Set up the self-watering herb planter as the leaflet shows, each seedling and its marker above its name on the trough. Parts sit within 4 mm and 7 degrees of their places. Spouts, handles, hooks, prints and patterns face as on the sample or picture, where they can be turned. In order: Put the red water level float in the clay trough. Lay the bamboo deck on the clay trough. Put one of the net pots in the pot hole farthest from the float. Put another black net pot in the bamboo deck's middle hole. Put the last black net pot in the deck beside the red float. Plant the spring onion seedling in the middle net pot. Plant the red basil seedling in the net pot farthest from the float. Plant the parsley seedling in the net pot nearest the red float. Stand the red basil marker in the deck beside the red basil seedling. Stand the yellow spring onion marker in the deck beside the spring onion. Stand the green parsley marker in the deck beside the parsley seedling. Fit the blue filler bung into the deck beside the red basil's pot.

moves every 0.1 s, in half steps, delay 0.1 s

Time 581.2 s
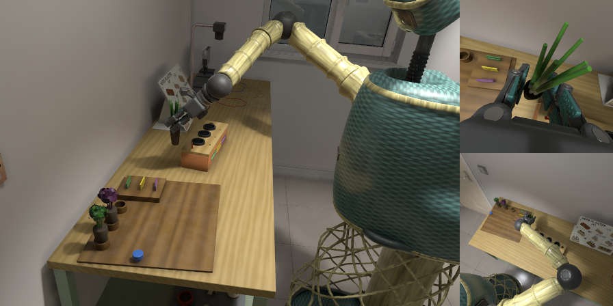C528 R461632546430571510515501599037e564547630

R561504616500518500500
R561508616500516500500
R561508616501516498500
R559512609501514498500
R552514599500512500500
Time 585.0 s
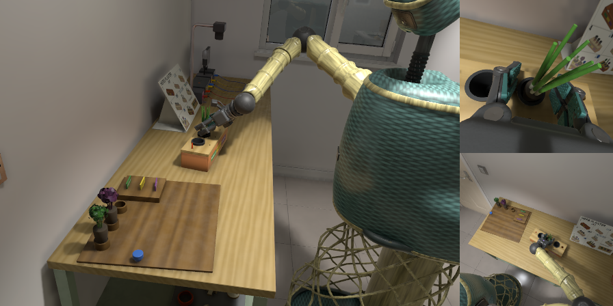C528 R485654592429563531535493593066e593564658

R500500500
hold
hold
hold
hold
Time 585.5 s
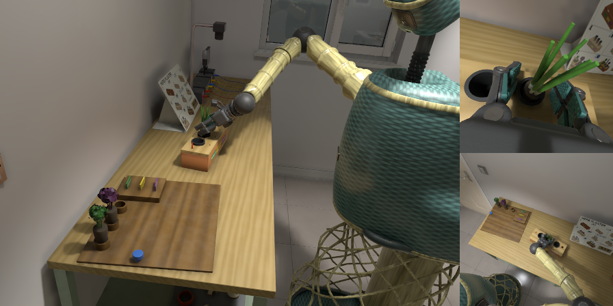C528 R485654592429563531535493593066e593564658

hold
hold
R505498497
R513496494
R531488487
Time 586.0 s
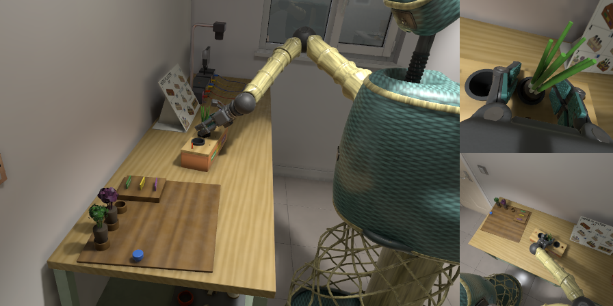C528 R486654592429563531535493593066e593564659

R550482480
R567474467
R572472454
R551472432499496497500
R523474415499494497500
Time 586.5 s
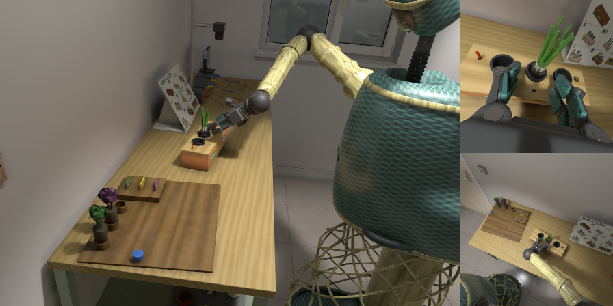C528 R501648584429563531534493594066e598562660

R484480398499490497500e420472449
R454484387498488499500
R441488384498486499500
R434488384499484497500
R434490386497482497500
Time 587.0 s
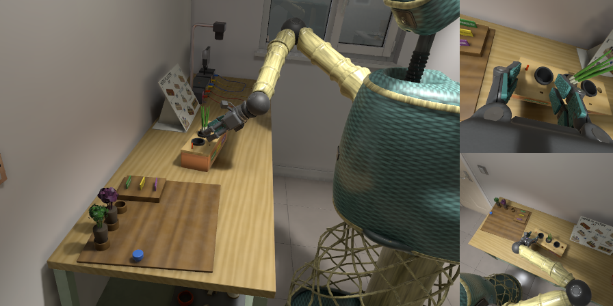C528 R493643556427565523525494597066e577554646

R434492386496482499500
R434492386496482499500
R434494386496480499500
R434496386496480499500
R434498386497480497500
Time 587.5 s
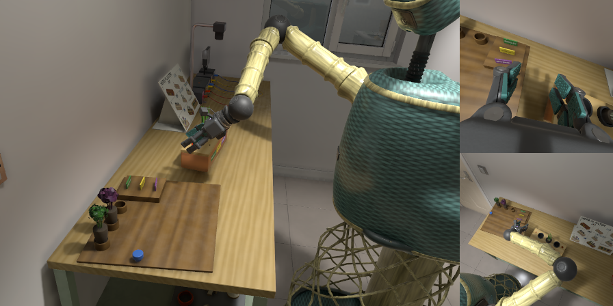C528 R475642525426567509508496600066e556551624

R434500386497480497500
R432502386496480499500
R434504386498480499500
R433506388498482499500
R433508388496482499500
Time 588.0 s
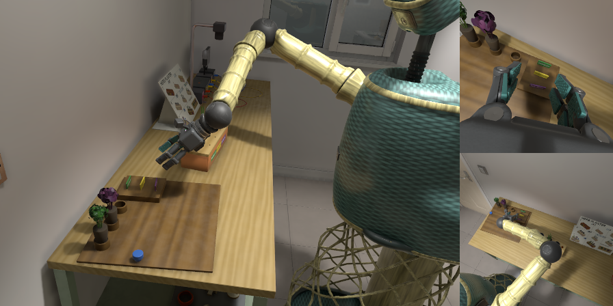C528 R457642495428569496491497600066e540553602

R433508388496484499500
R436508391498484499500
R439506396498486499500
R447506411498490499500
R459506432498492499500
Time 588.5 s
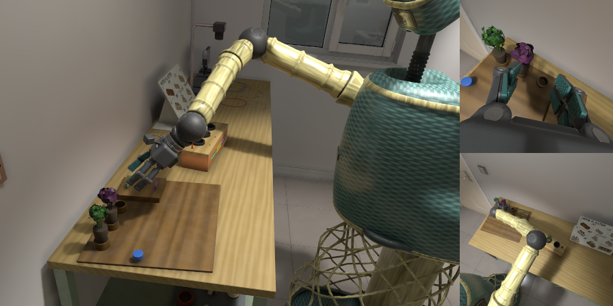C528 R441645466431571485478500598066e528559579

R474502462
R488498486
R494498498
hold
hold
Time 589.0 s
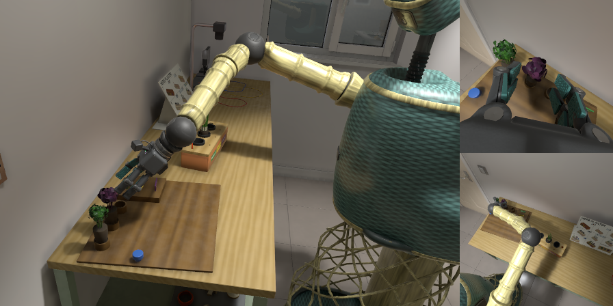C528 R436645458431571483476500597066e525562569

hold
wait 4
R501500503
hold
R500500500
hold
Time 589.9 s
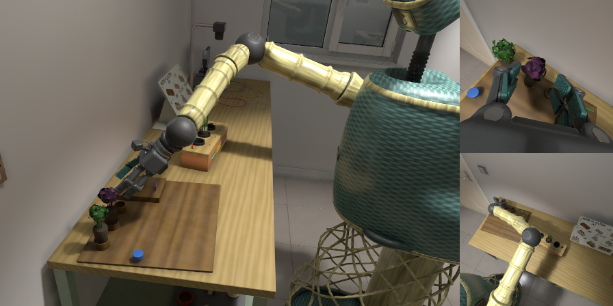C528 R436646458431570483476500597066e525562570

R498502499
R489508496500498500500
R477516493
R462522488
R452520487
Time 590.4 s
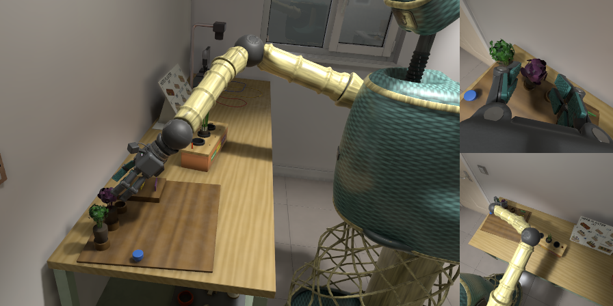C528 R432648457431570482475500597066e524564568

R456512488
R465506491
R481500494
hold
hold
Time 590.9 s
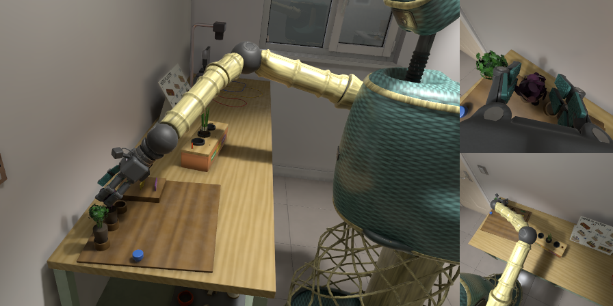C528 R423651455431571482475500597066e522569562

hold
R499500502500500500483
hold
hold
hold
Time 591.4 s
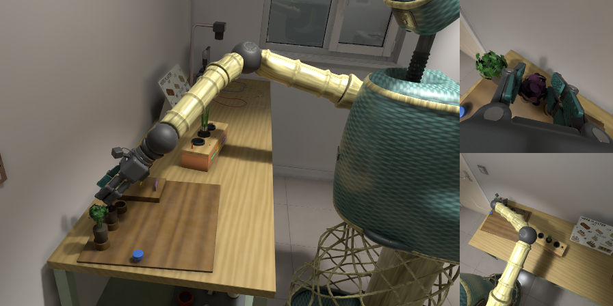C528 R423651455431570482475500597050e522569562

R503500499500500500497
hold
hold
hold
R500496500
R500488500
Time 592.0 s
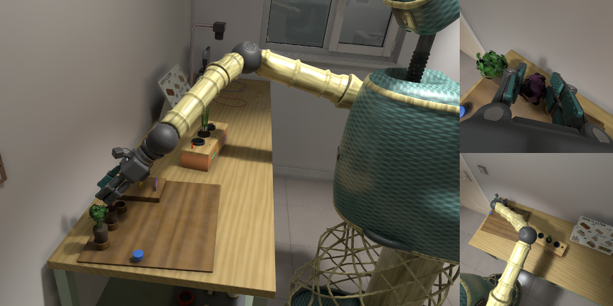C528 R423651455431570482475500597047e522569562

R500472500
R500456500
R502436501
R505424504
R511418518500502500500
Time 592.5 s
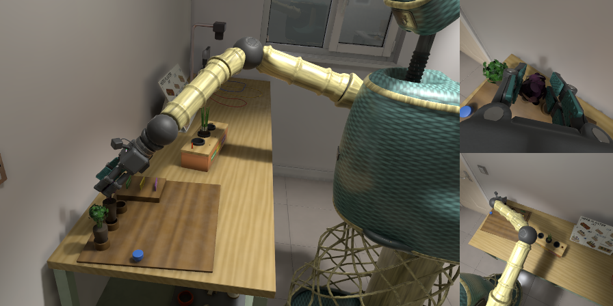C528 R423642455431570482475500597047e523564563

R521424538500504500500
R537440567500506500500
R551460590500510500500
R558476607500514500500
R563484613500514500500
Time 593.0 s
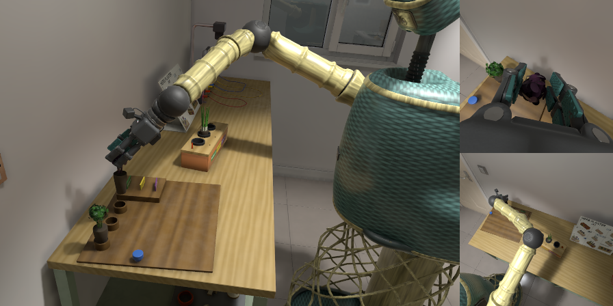C528 R429625466430570485479500598047e531551577

R564488615501516498500
R566488616501516498500e554478595
R566490616501518498500e556482594
R566492616501518498500
R565492618501520498500
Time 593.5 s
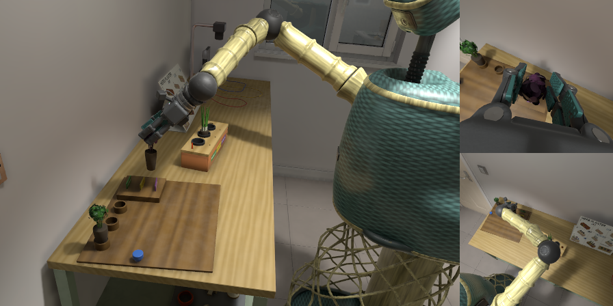C528 R448620499429570495494501600047e544544602

R566492616501520498500
R566496616501520498500
R566498616500520500500
R567500618503522499500
R567500618503522499500e577506579
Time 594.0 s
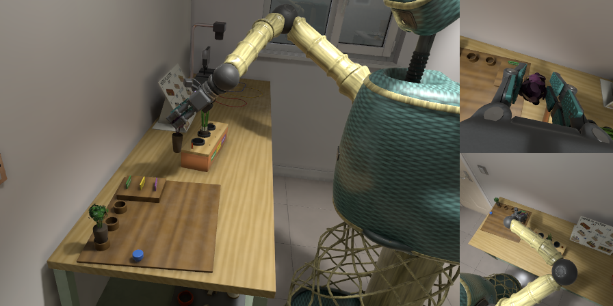C528 R466618530429570507511501599047e563540625

R566502616501520498500
R565506618501520498500
R565506618501520498500
R566506616500518500500
R568508616500518500500
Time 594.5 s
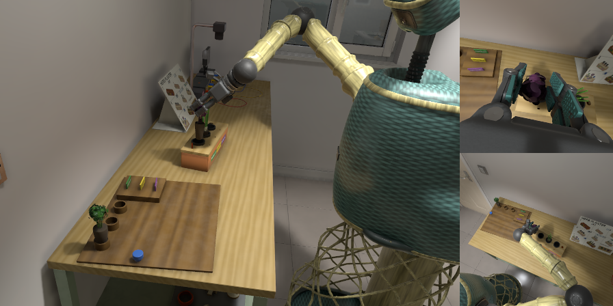C528 R484619561432570520529500596047e586543646

R567510618501518498500
R561512618501516498500
R549512615503514499500e601556558
R527514605503512499500
R504516592501510498500
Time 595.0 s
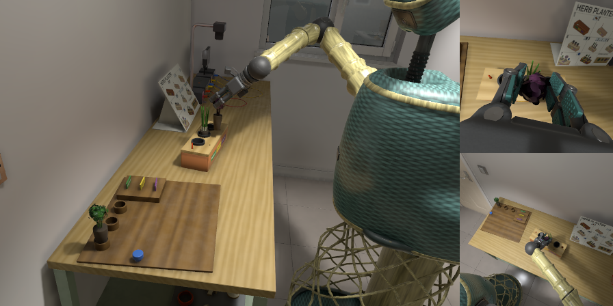C528 R500621592435570529541501591047e614555663

R479516573
R461514555502504501500
R456514538
R460512527
R472508514500500500500
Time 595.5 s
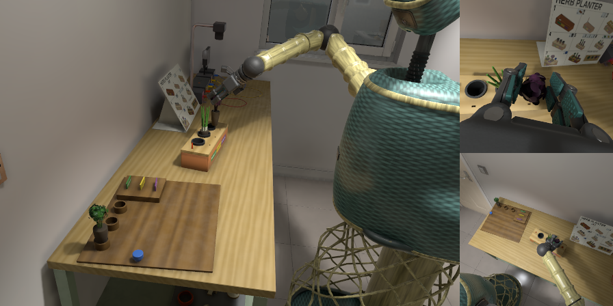C528 R494625610437570533546500589047e621561667

R486502506
R496498501
R498498499
hold
hold
hold
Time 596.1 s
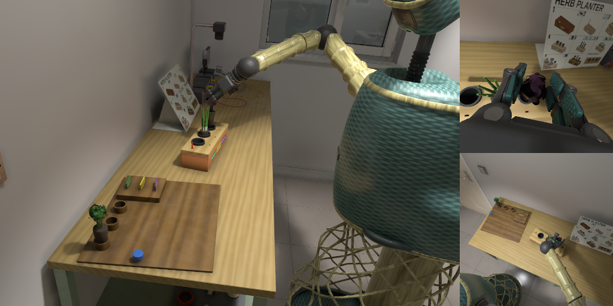C528 R490626613437570533546500589047e619561667

hold
hold
R501498496
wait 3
R496510499
R494522500
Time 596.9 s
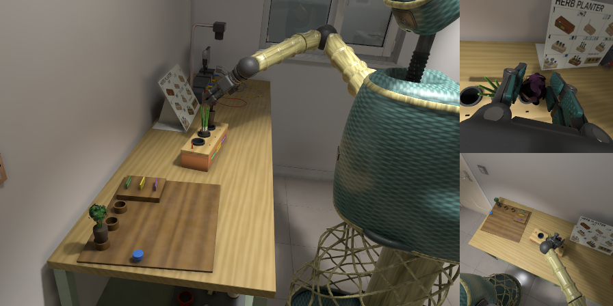C528 R490626612437570533546500589047e619561667

R496540501
R497552501
R500552500
R500542500
R501532498
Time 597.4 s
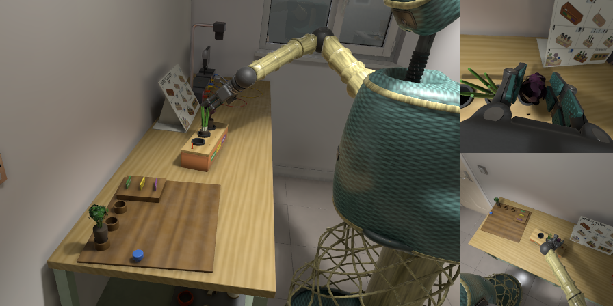C528 R489638613437570533546500589047e616564667

R501522498
R501512498
hold
hold
R500498500500500500519
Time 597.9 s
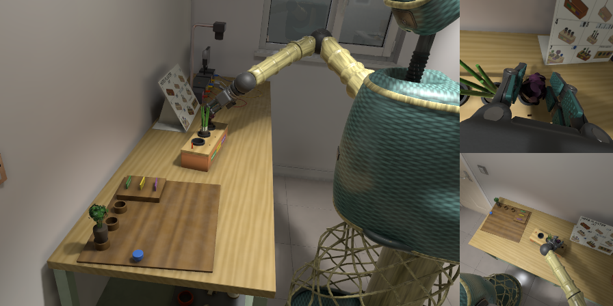C528 R489642613437570533546500589047e614566667

hold
hold
hold
R501500498
hold
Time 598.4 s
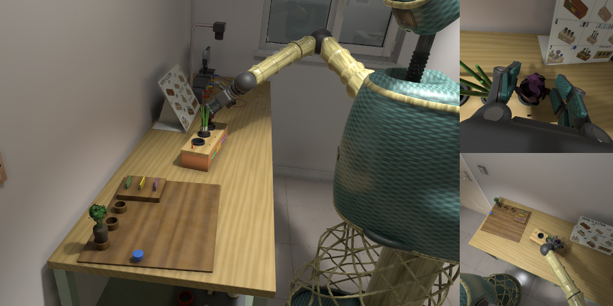C528 R489642613437570533546500589066e615566667

hold
hold
hold
hold
hold
R503496497
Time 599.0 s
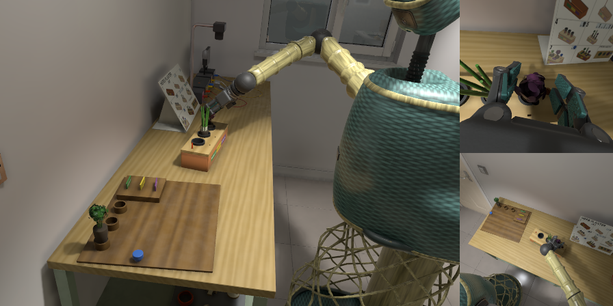C528 R489642613437570533546500589066e615566667

R511490493
R526476485
R540462475
R549448459
R548444442500498500500
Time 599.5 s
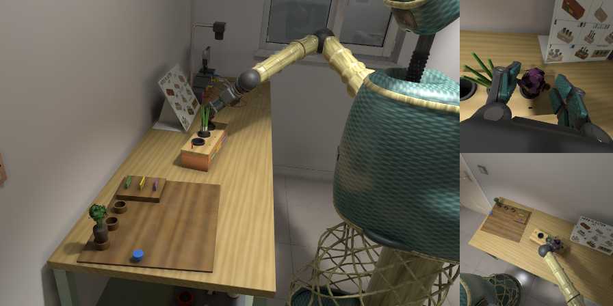C528 R494638610437570533546500589066e618565668

R528452419500494500500e482470486
R501468399501492498500e440462472
R472484384501490498500e402448452
R456496377500486500500e387450439
R448502374500484500500e385458434
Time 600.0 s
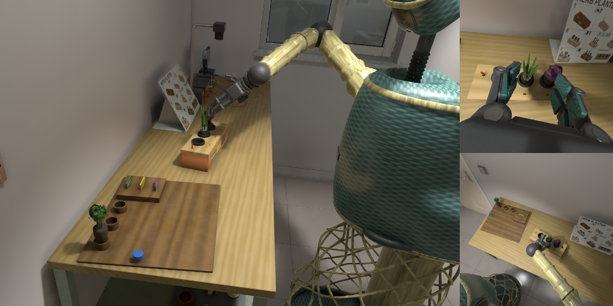C528 R498627588435570529541500591066e608555662

R448502374500484500500e388466430
R446502373500482500500
R446504375499480502500
R446504373497480501500
R447506376498480499500
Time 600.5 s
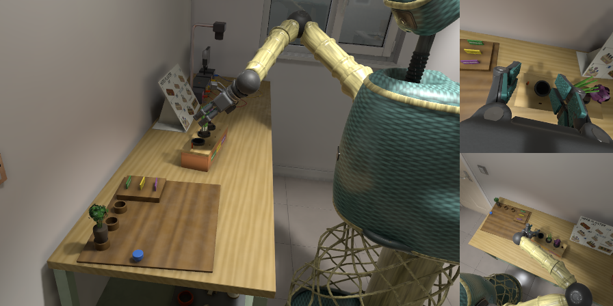C528 R484628554431570519527499596066e579546642

R446508373500478500500
R446510375499478502500
R447512376499478502500
R447514378499478502500e428518424
R447514378499478502500
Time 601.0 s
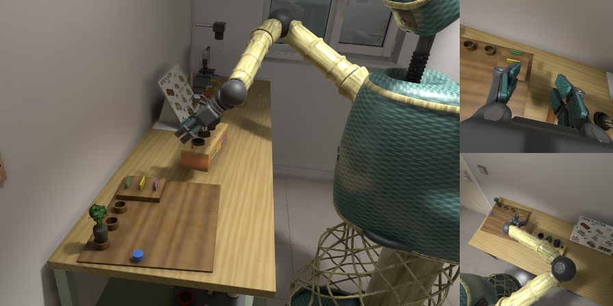C528 R470631521429570506508499600066e555545620

R447516378498478499500
R447518378500480500500
R447518378499480502500
R447522378497480501500
R446522380497480501500
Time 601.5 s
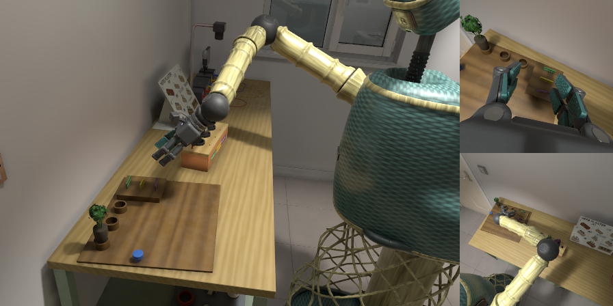C528 R456636488430571493490499599066e538550596

R446522380499482502500
R446522380499482502500
R448524380499484502500
R450522387499486502500
R459518407499490502500
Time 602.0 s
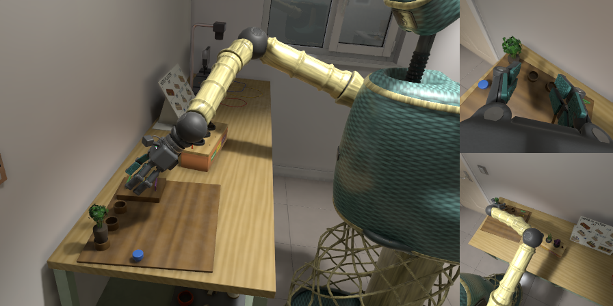C528 R442642455432571482474500597066e526559570

R466512428499492502500
R478506457499494502500
R487502481
hold
hold
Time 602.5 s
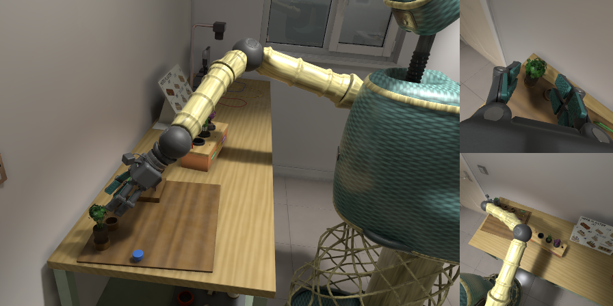C528 R435645438433571477468500595066e522565554

hold
hold
R500500500
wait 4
R499500502
hold
R499500502
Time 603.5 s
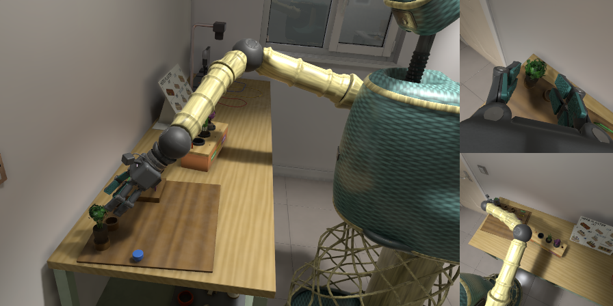C528 R435645438433570477468500595066e522566554

hold
hold
R491508495
R478518489
R463524484
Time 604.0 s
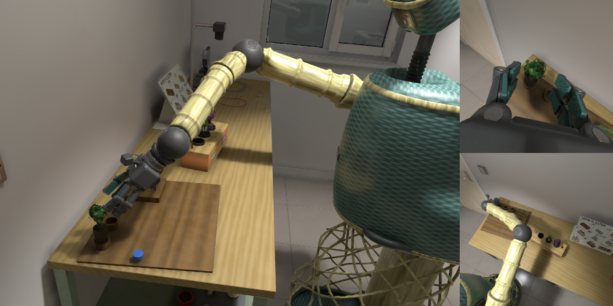C528 R433646438432570477468500595066e522566554

R454522481
R456514482
R466506487
R482500492
hold
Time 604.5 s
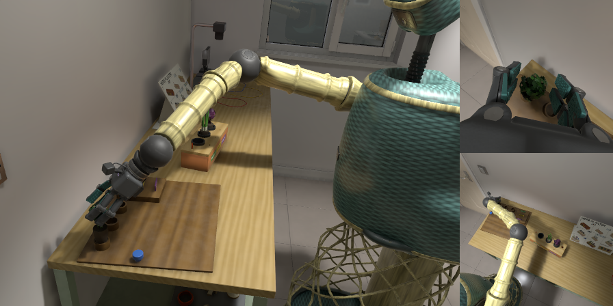C528 R423651434433571477468500595066e520573546

hold
hold
R500498500500500500482
hold
hold
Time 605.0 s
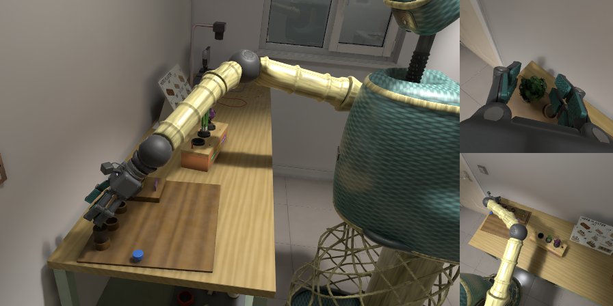C528 R422651434433570477468500595060e520573546

hold
hold
hold
R500496500
R500490500
R502474501
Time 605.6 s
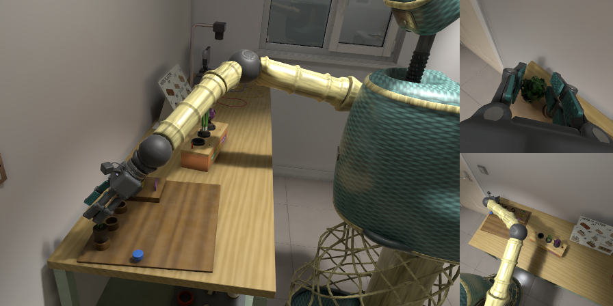C528 R422650434433570477468500595048e520573546

R502456501
R501436503
R503424505
R508418520
R519424540500502500500
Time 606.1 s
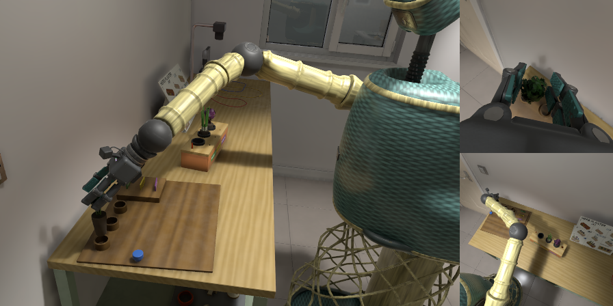C528 R422637434432570477468500595048e522566547

R528438570500506500500
R539458594500510500500
R546476611500512500500
R549484621500512500500
R551488623501514498500
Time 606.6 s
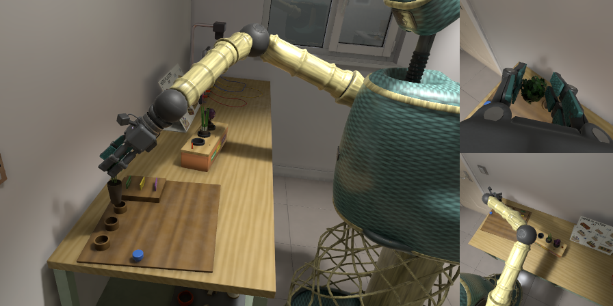C528 R431623454431570481474500597048e528553566

R551488623501516498500
R551490623501516498500
R551492623501516498500
R551494623501518498500
R551496623500518500500
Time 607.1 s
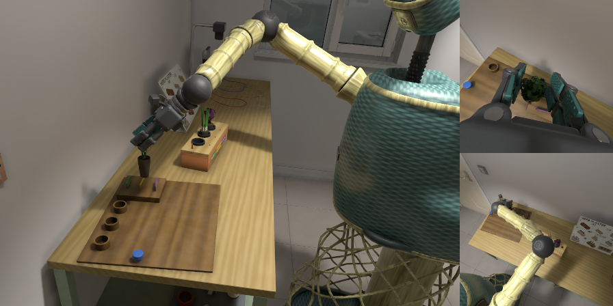C528 R445620486429570490487500599048e540544594

R551500623500518500500e558494594
R552500626501518498500e561498591
R552502626501518498500
R551504623501518498500
R551506623503516499500
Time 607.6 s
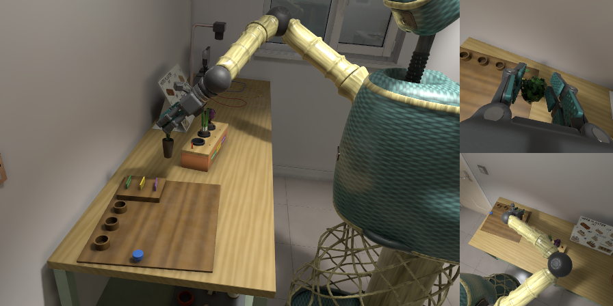C528 R458619519428570501503501600048e556542618

R551508623503516499500
R551508623501516498500
R551510623501516498500
R550512619500514500500e584528579
R545516607500512500500e580532572
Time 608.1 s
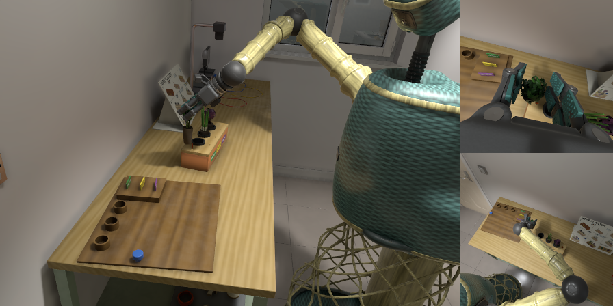C528 R472621552430570512516500599048e577544640

R536522585501508498500e563530554
R524524556
R512520529501504498500
R504514508
R500506500
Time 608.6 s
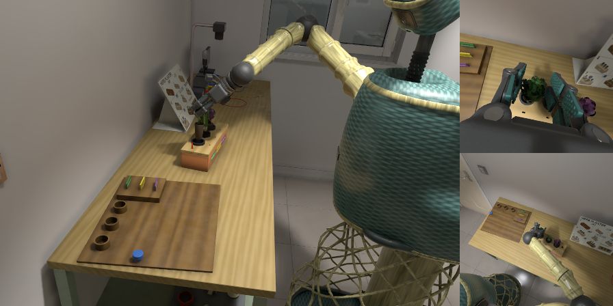C528 R480625572431570516522500597048e592551653

R500502500502500501500
hold
hold
hold
hold
hold
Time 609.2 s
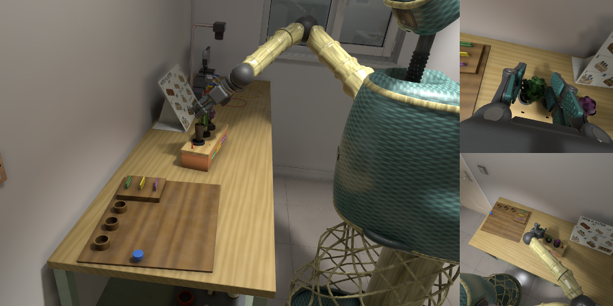C528 R480626572431570517523500597048e592552653

R501498498
R501498496
hold
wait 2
R498510499
R496524499
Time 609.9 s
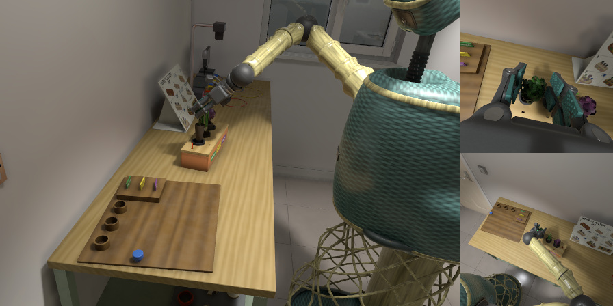C528 R480626572431570517523500597048e591551653

R496542499
R496552499
R498552499
R500542500
R502532501
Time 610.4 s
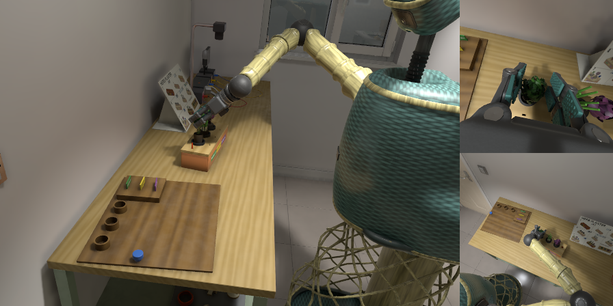C528 R479638572431570517523500597048e587556653

R503522499
R501512498
hold
hold
R500500500500500500518
